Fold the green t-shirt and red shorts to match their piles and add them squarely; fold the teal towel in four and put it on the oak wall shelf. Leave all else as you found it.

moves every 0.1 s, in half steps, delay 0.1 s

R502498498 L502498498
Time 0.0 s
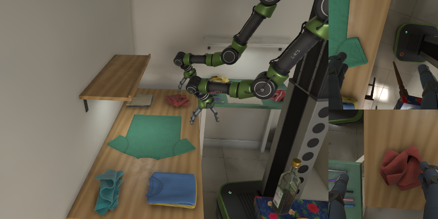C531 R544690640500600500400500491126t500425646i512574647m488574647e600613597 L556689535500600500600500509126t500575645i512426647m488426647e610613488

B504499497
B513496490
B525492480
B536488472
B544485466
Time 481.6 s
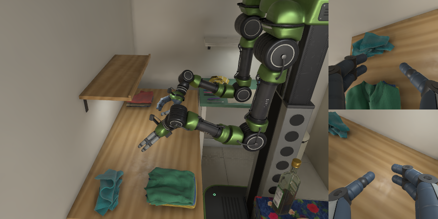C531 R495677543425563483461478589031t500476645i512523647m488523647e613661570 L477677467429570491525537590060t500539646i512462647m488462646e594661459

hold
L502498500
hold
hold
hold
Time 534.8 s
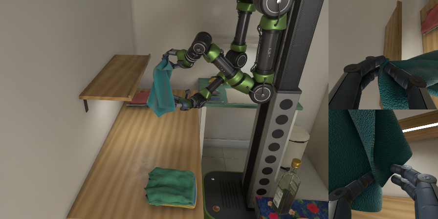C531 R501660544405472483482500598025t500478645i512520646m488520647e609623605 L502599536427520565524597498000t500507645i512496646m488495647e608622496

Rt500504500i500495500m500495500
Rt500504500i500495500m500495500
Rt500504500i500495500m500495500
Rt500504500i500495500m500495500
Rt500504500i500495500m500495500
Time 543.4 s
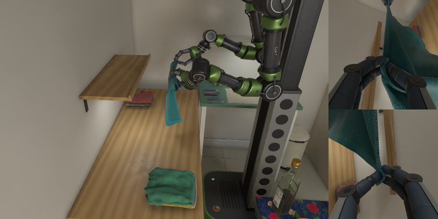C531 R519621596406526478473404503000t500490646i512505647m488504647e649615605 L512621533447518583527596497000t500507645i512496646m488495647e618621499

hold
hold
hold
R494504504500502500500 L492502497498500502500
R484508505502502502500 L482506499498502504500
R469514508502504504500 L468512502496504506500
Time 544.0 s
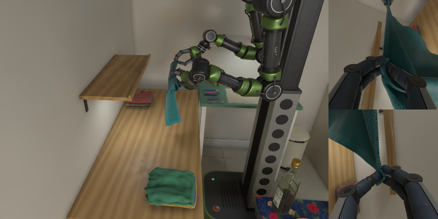C531 R519621596406526479473404503000t500490646i512505647m488504647e648616605 L512621533447518583527596497000t500507645i512496646m488495647e617621499

R459518509504504504500 L460516503495506508500
R455520509504506504500 L454520505493506510500
R453520509504506504500 L451520507493506510500
R455522509504506506500 L453518507493506510500
R455522509 L453518507493506510500
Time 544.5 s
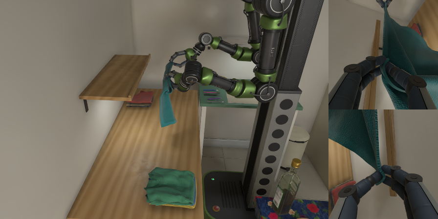C531 R510624598404524482476403501000t500490646i512505647m488504647e641618606 L503625535450517585521597493000t500507645i512496646m488495647e609622497

R457522509504504506500 L455516507493506510500
R455520509504504506500 L455518507493506510500
R455520509504506506500 L453518507493506510500
R455520509504506504500 L453518507493508510500
R455520509504506504500 L453518509493508510500
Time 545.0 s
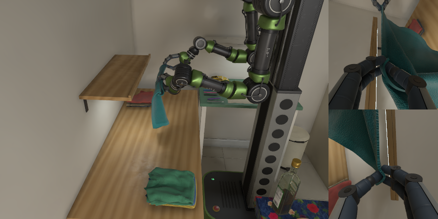C531 R500628600403520486480402499000t500490646i512505647m488504647e634620606 L494629537453517587515598489000t500507645i512496646m488495647e600623496

R457520509504506504500 L455516509493506510500
R463518507502504504500 L464514505493504510500
R473512506 L472510504495504508500
R486508505500502502500 L484506501
hold
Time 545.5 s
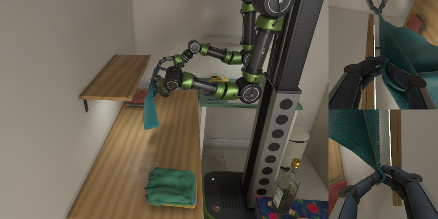C531 R492632601402518489482402498000t500490646i512505647m488504647e628621607 L486632539456517588508598485000t500507645i512496646m488495647e593622496

hold
R502500500
hold
hold
hold
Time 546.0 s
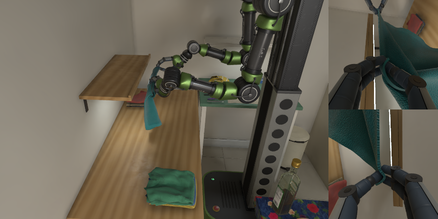C531 R492632601402518490482402498000t500490646i512505647m488504647e628621607 L485632539457517588508599485000t500507645i512496646m488495647e593622496

hold
hold
hold
hold
hold
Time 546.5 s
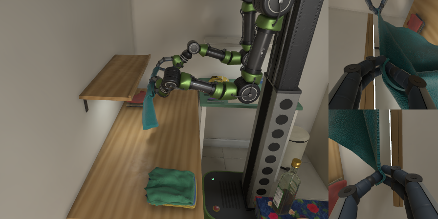C531 R492632601402518490482402498000t500490646i512505647m488504647e628621607 L485632539457517588508598484000t500507645i512496646m488495647e593622496

hold
hold
hold
hold
hold
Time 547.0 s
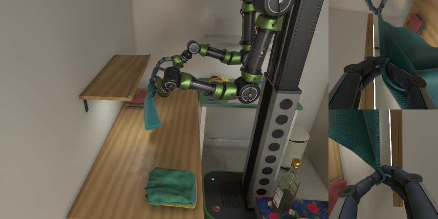C531 R492632601402518490482402498000t500490646i512505647m488504647e628621607 L485632539457517588508598484000t500507645i512496646m488495647e593622496

hold
hold
hold
hold
hold
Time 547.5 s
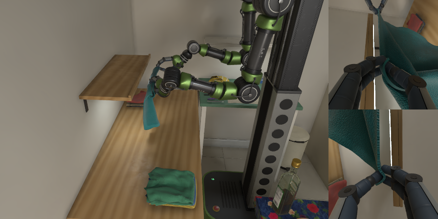C531 R492632601402518490482402498000t500490646i512505647m488504647e628621607 L485632539457517588508598484000t500507645i512496646m488495647e593622496

hold
hold
hold
hold
hold
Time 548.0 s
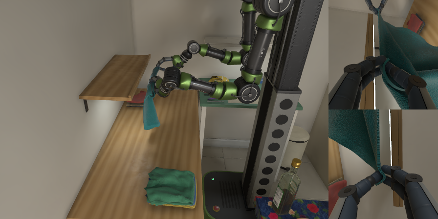C531 R492632601402518490482402498000t500490646i512505647m488504647e628621607 L485632539457517588508598484000t500507645i512496646m488495647e593622496

hold
hold
hold
hold
hold
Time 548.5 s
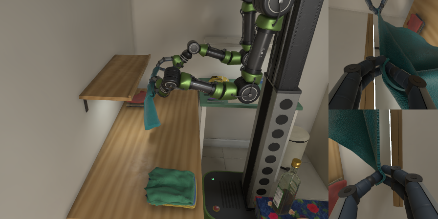C531 R492632601402518490482402498000t500490646i512505647m488504647e628621607 L485632539457517588508598484000t500507645i512496646m488495647e593622496

hold
hold
hold
hold
hold
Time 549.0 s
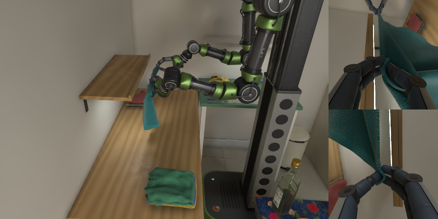C531 R492632601402518490482402498000t500490646i512505647m488504647e628621607 L485632539457517588508598484000t500507645i512496646m488495647e593622496

hold
hold
hold
hold
hold
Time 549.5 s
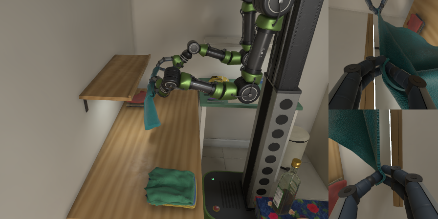C531 R492632601402518490482402498000t500490646i512505647m488504647e628621607 L485632539457517588508598484000t500507645i512496646m488495647e593622496

hold
hold
hold
hold
hold
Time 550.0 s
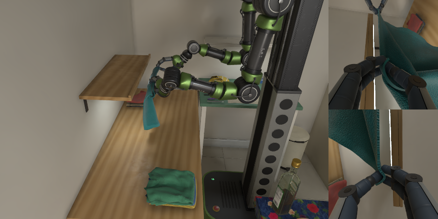C531 R492632601402518490482402498000t500490646i512505647m488504647e628621607 L485632539457517588508598484000t500507645i512496646m488495647e593622496

hold
hold
hold
hold
hold
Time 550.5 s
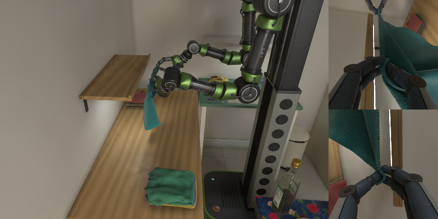C531 R492632601402518490482402498000t500490646i512505647m488504647e628621607 L485632539457517588508598484000t500507645i512496646m488495647e593622496

hold
hold
hold
hold
hold
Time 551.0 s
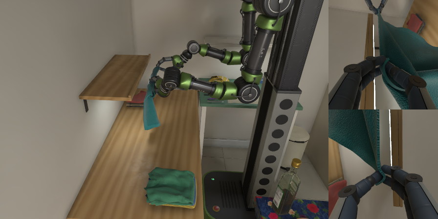C531 R492632601402518490482402498000t500490646i512505647m488504647e628621607 L485632539457517588508598484000t500507645i512496646m488495647e593622496

hold
hold
hold
hold
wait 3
R506490496500498500500 L508500503498498500500
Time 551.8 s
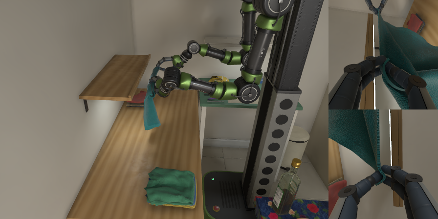C531 R492632601402518490482402498000t500490646i512505647m488504647e628621607 L485632539457517588508598484000t500507645i512496646m488495647e593622496

R511478493500496500500 L511504509
R517462487500494500500 L519508515
R521452483500494500500 L525510522496498500500
R524446480500492500500 L526510524496496498500
R524444480500492498500 L526512526
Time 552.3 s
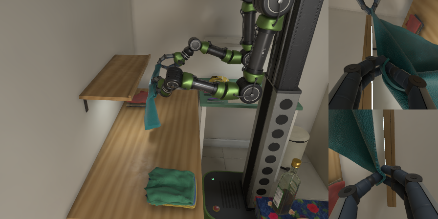C531 R494625599403518487482402497000t500490646i512504647m488504647e629621607 L488634542455519587508598483000t500507645i512496646m488495647e596622497

R524444480500492498500 L528514526496498498500
R524444480500492498500 L526514526496498500500
R524444480 L526512528496498500500
R524444480500492500500 L526512528
R524442480500492500500 L528512528498498498500
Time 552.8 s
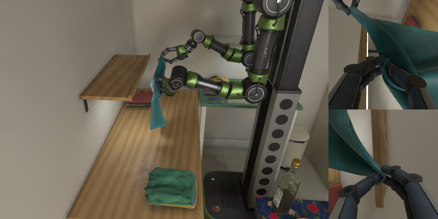C531 R499614595404519482481402496000t500490646i512504647m488504647e628621607 L493637547454522586510598481000t500507645i512496646m488495647e602623497

R524442480500492500500 L528514526498498498500
R524442480500492498500 L526512526496496498500
R524446480 L526512524
R519454483500494498500 L523510522
R515464487 L517508515498498500500
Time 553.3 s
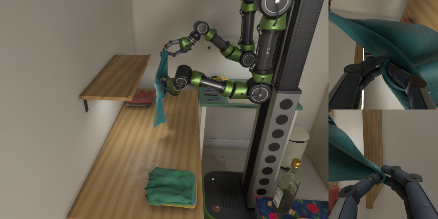C531 R503603590405521477480402495000t500490646i512504647m488504647e624622607 L498640553453524585512597479000t500507645i512496646m488495647e607622496

R511478493500496500500 L511504509
R506488496
L504500502
hold
hold
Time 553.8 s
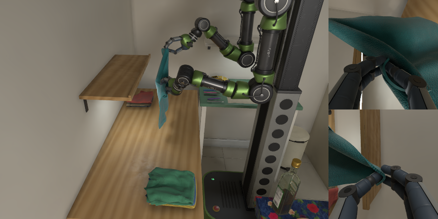C531 R504600589405521476480402495000t500490646i512504647m488504647e623622607 L499641554452524584512597479000t500507645i512496646m488495647e608622496

hold
hold
Lt500476486
Lt500484491i500510494m500513493
Lt500505498i500491499m500493498
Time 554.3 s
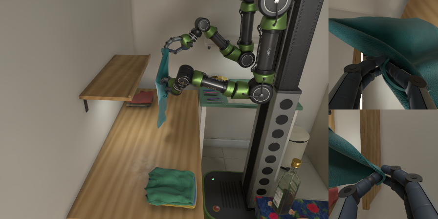C531 R504600590405521476480402495000t500490646i512504647m488504647e623622607 L499641554452524584512597479000t500507645i512496646m488495647e608622496

Lt500522500i500477500m500479499
Lt500524501
Lt500525501i500476501m500476501
Lt500512500i500487500m500486500
Lt500504500i500493500m500492500
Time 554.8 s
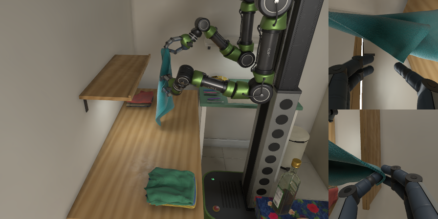C531 R504600590405521476480402495000t500490646i512504647m488504647e623622607 L499641554452524584512597479047t500534645i512470646m488470646e608622496

Lm500498500
hold
hold
hold
L502498498
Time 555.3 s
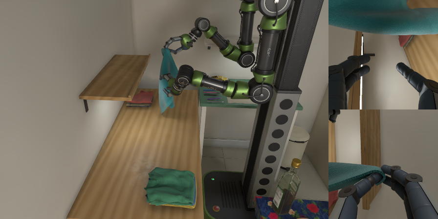C531 R504600590405521476480402495000t500490646i512504647m488504647e623622607 L499641554452524584512597479048t500533645i512468646m488468646e608622496

L509500487502498496500
L518502473506494494500
L527506454511490489500
L534510440515486487500
L538512443517486483500
